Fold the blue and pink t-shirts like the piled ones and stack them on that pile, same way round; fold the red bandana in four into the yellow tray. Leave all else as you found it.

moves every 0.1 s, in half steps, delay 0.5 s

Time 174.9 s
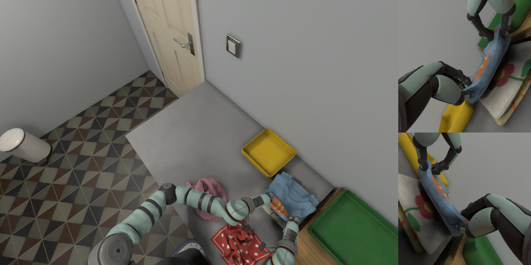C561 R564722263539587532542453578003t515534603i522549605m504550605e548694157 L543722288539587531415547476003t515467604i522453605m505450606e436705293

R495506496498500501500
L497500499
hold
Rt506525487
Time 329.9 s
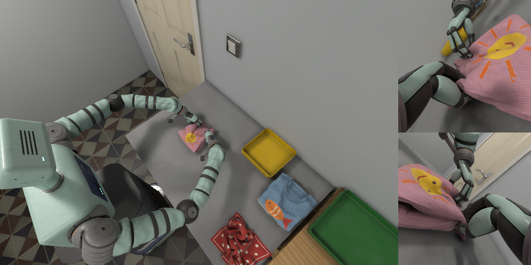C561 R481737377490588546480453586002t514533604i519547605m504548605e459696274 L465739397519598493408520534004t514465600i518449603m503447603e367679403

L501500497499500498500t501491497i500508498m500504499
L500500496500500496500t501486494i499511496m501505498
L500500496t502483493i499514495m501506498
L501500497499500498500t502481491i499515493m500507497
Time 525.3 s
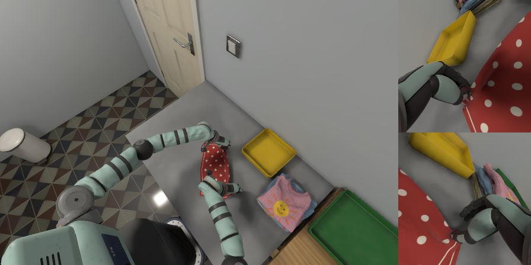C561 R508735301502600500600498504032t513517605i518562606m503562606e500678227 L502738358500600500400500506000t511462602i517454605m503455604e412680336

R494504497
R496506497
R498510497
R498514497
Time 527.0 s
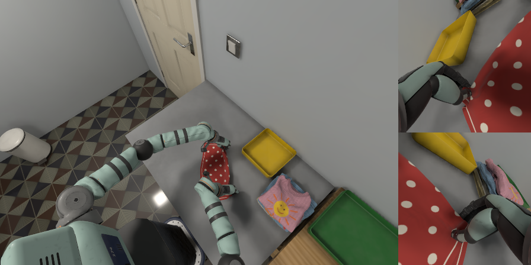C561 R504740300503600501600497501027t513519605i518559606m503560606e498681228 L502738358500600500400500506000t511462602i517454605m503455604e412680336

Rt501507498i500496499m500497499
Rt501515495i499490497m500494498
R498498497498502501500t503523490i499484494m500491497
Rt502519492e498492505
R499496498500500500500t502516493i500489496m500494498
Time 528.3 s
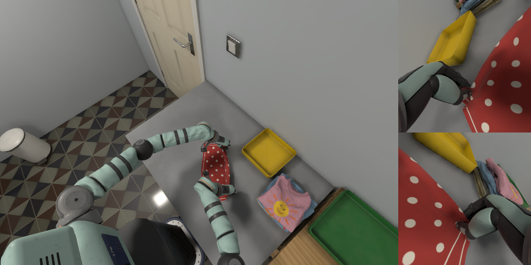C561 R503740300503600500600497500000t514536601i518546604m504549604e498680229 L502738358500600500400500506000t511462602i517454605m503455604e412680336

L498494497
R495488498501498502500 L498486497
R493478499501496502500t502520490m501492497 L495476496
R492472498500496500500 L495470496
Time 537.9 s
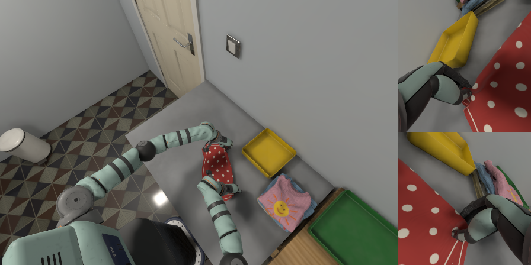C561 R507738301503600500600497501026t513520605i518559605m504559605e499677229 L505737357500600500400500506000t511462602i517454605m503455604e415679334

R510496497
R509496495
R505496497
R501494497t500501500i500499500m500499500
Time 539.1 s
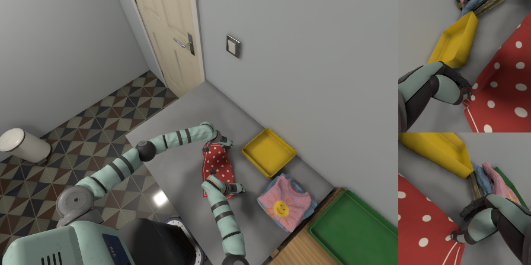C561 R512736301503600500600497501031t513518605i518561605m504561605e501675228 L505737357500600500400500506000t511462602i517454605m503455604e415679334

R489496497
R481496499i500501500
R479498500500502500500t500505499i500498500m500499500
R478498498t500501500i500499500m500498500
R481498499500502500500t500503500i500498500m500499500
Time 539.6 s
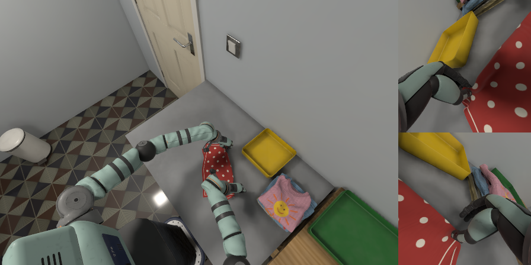C561 R512734301503600500600497501029t512518605i518560605m504561605e501674228 L505737357500600500400500506000t511462602i517454605m503455604e415679334

R484500500t500499500m500499500
R487504498
R489510497t500499500
R494514497
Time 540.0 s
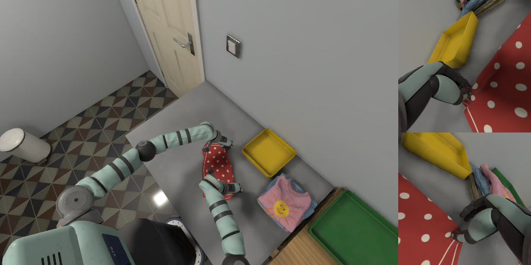C561 R508734301503600500600497500027t513520604i518560605m504560605e500675229 L505737357500600500400500506000t511462602i517454605m503455604e415679334

R496514497
R498514497
R498512497
R498508497
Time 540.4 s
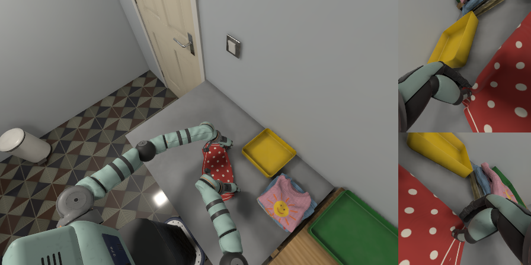C561 R505735301503600500600497499026t512520604i518558605m504559605e499676230 L505737357500600500400500506000t511462602i517454605m503455604e415679334

R501500497
hold
hold
R501498497t500502500
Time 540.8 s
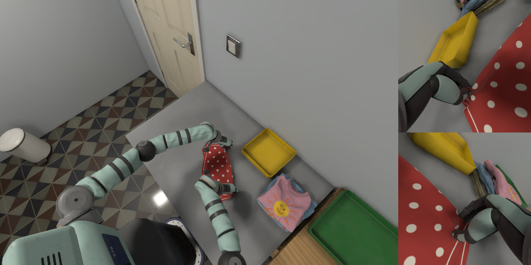C561 R505738301503600500600497499026t512520604i518558605m504559605e498677230 L505737357500600500400500506000t511462602i517454605m503455604e415679334

Rt501508498i500496499m500498499
R503498498t501515497i500491498m500495499
Rt502521493i499486496m500493498
R503496496t502521492i499486496m500492498
Rt502515494m500493498
R501496497t501510497m500495499
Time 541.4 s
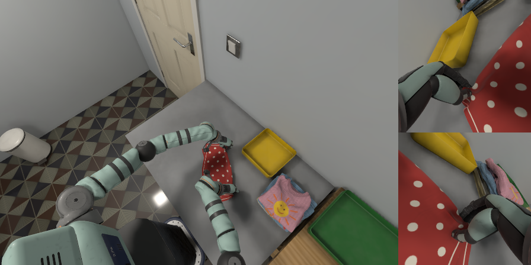C561 R505740301503600500600497499026t512520604i518558605m504559605e498678230 L505737357500600500400500506000t511462602i517454605m503455604e415679334

Rt501509497
R503498496i500492498m500496500
R503498498t500506498i500493498m500497500
Rt500504499i500494499m500498500
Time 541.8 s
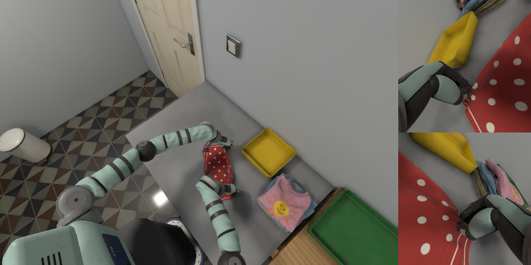C561 R505740301503600500600497499002t514536600i517549603m504552603e498678230 L505737357500600500400500506000t511462602i517454605m503455604e415679334

Rt500502500i500496499
Rt500499501i500498500m500499500
Rt499498501m500500501
Rt499497501i501500500
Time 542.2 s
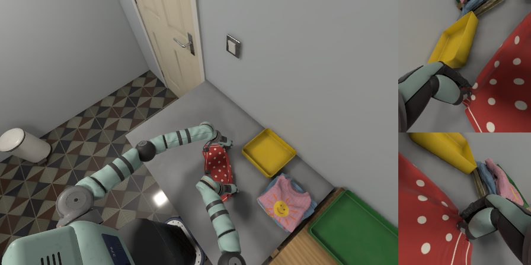C561 R506740301503600500600497499001t514536601i517549604m503550604e498678230 L505737357500600500400500506000t511462602i517454605m503455604e415679334

R498498497t499499501
Rt500499501
hold
hold
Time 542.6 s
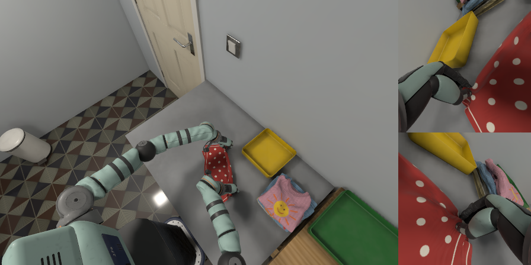C561 R506740301503600500600497499003t514533603i517549604m503550604e498678230 L505737357500600500400500506000t511462602i517454605m503455604e415679334

R499494498t500499500
R499492498t499497501i500501501m500499500
R498492497t499500500
Rt500505498i499498499m500498499
Rt501506498
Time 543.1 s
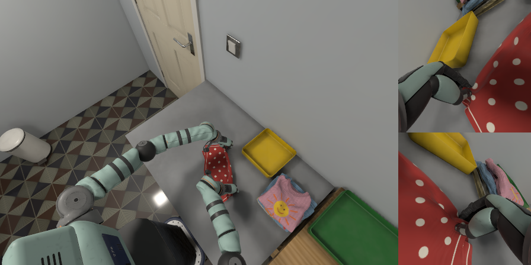C561 R506740301503600500600497499005t513532604i518549604m503550605e498678230 L505737357500600500400500506000t511462602i517454605m503455604e415679334

R501494497t501506499i500497499
Rt501512496i500493498m500496499
Rt502520491i500487495m500493497
R498496497t503523488i499485493m501491496
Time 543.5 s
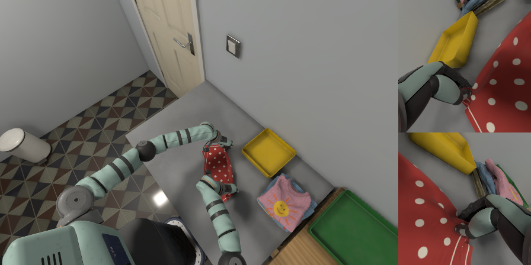C561 R506739301503600500600497499005t513532604i518550605m503549605e498678230 L505737357500600500400500506000t511462602i517454605m503455604e415679334

hold
Ri498485493
hold
Rt503523488
hold
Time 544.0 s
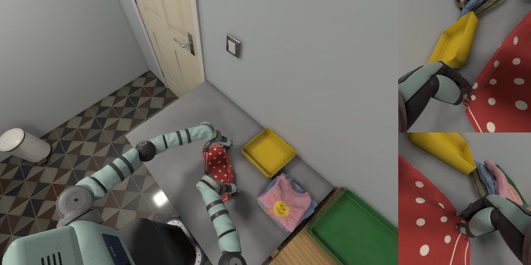C561 R506739301503600500600497499001t513535603i518548604m503549605e498677230 L505737357500600500400500506000t511462602i517454605m503455604e415679334

hold
hold
hold
R496488497 L497488495
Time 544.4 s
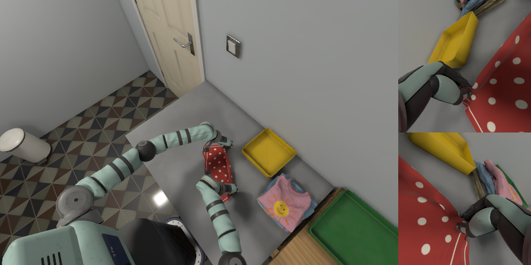C561 R506739301503600500600497499000t512535603i514548604m504548605e498677230 L505737357500600500400500506000t511462602i517454605m503455604e415679334

R495480498 L495480496
R494474497 L494474497
R491470496 L495472496
R492468498 L495470496
R492466498500498500500 L495466496
R492466498 L495468496
R491468496 L496470497
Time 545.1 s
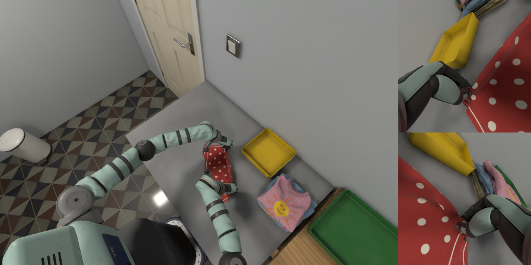C561 R505736301503600500600497499000t512535603i514548604m504548605e499676230 L505735357500600500400500506000t511462602i517454605m503455604e414678336

R494472497 L496474497
R495478498 L495478496
R496486497
hold
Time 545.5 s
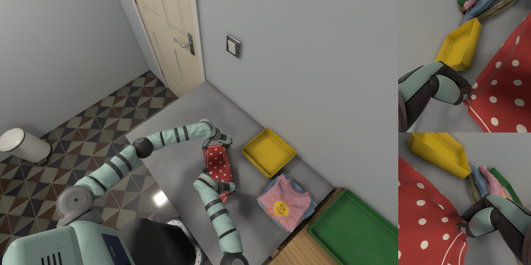C561 R504730301503600500600497500000t512535603i514548604m504548605e500673230 L504729357500600500400500506000t511462602i517454605m503455604e412676338

hold
hold
R491484496500496500500 L492482498
R483470498500492500500 L485470497e486484512
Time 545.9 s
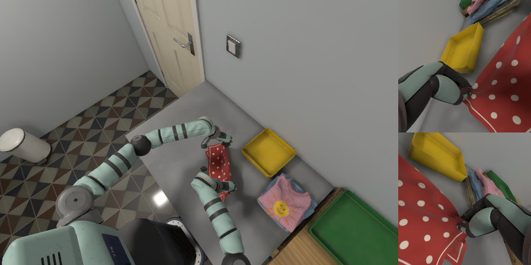C561 R503725301503600500600497500000t512535603i514548604m504548605e501671230 L504725357500600500400500506000t511462602i517454605m503455604e411675339

R478462498500488500500 L477462496
R475458496500488500500 L473456497499502498500
R470456496500488500500 L469454497
R467454498500486500500 L467454498
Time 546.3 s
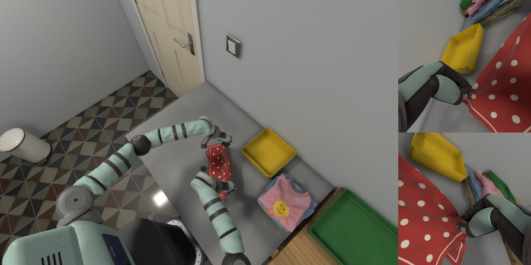C561 R503725301503600500600497500000t512535603i514548604m504548605e501671230 L504724357500600500400500506000t511462602i517454605m503455604e411674339

R462454498500484500500 L462454498500502500500
R458454498500482500500 L458454498499502498500
R452456497500482500500 L453456498
R451458498500484500500 L452458499
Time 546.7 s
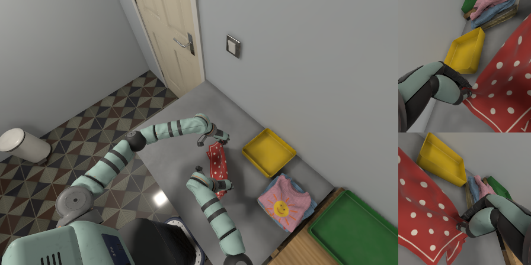C561 R498718301503600500600497508000t512535603i514548604m504548604e502667230 L500717357501600500400501507000t511462602i517454605m503455604e405671343

R450462496500486500500 L449460499500502500500
R448464497500486500500 L448464497
R448468497500484500500 L449468499499502498500
R449472499500486500500 L449472499
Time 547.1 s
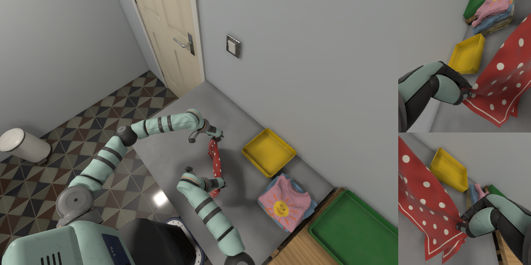C561 R490708301504600501598496520000t513535603i514548604m504548604e503661231 L492708357502600500400502508000t511462602i517454605m503455604e396667348

R451476498498488501500 L451476498
R455478497500488500500e485476515 L456478499
R461482496501490502500e486470512 L462482498
R469486497501492502500e488478511 L467486498500502500500
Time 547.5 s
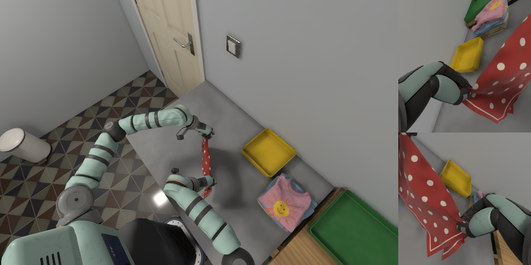C561 R478699301504600502594496533000t513535603i514548604m504548604e501653235 L479699358503600500400503509000t511462602i517454605m503455604e381662352

R482492496 L480490497
R494496497
hold
L501498497
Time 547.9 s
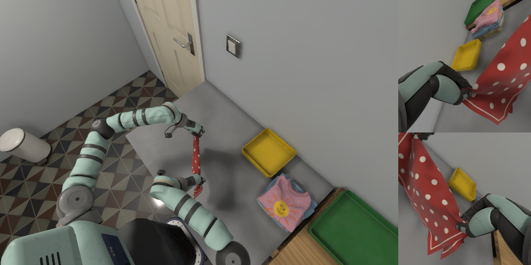C561 R467695302504600502591496542000t513535603i514548604m504548604e497647239 L469695358503600500400503509000t511462602i517454605m503455604e371658353

hold
hold
hold
hold
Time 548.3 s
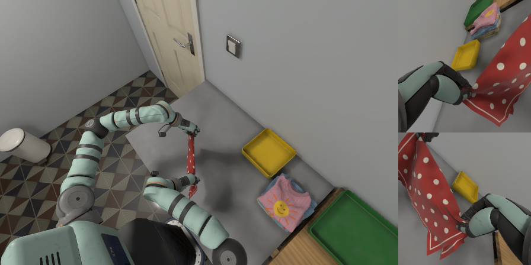C561 R464694302503600502590496544000t513535603i514548604m504548604e496645240 L465693358504600500401504510000t511462602i517454605m503455604e369657353

hold
hold
R501508497 L501508497
R501522497500502500500 L501522497
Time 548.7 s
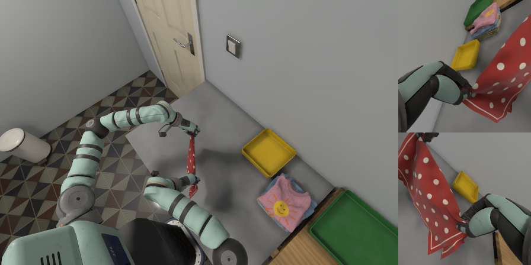C561 R464694302503600502590496544000t513535603i514548604m504548604e496645240 L465694358503600500401503510000t511462602i517454605m503455604e369658353

R503528496 L503528496
R505528497500502500500 L504528495
R508526498500504500500 L507526496
R510524497500504500500 L510522497
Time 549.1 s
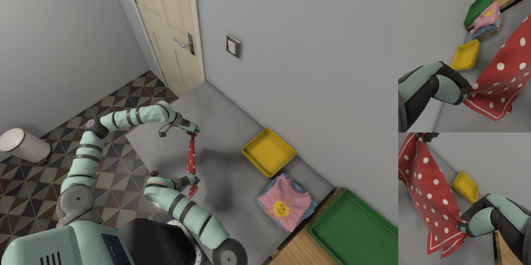C561 R464694302503600502590496544000t513535603i514548604m504548604e496646240 L466694358503600500401503510000t511462602i517454605m503455604e369658353

R514520497500506500500 L513520495
R519518497500508500500e505526493 L520518496
R528516496501508502500 L529516495501500502500
R537514496501510502500 L537514496
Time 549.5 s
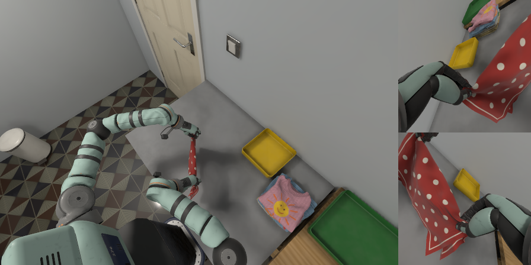C561 R465700302503600502590496543000t513535603i514548604m504548604e496649240 L466700358503600500401503510000t511462602i517454605m503455604e370661353

R541516496500510500500 L539514497
R539516497500510500500 L539514497501498502500
R535518497499510503500 L535518497
R535522497499510503500 L535520497
